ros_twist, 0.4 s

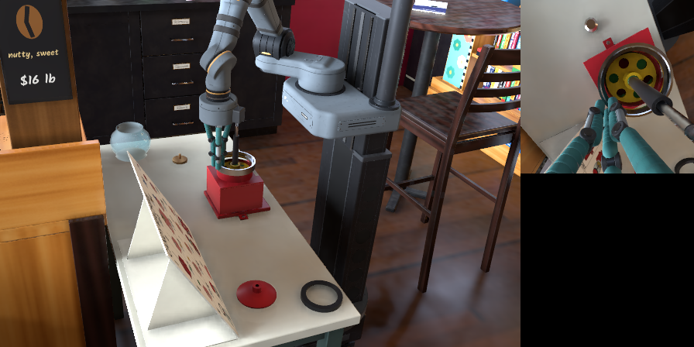R 417 111 151, -2 -1 -100, -96 -26 2, 8. Camera 845 1410 920, -34 -79 -50, -93 36 6

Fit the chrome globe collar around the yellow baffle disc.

twist: {linear: {x: -0.001, y: -0.002, z: -0.018}, angular: {x: -0.03, y: 0.04, z: 0.00}}
gripper: {position: 0.000}
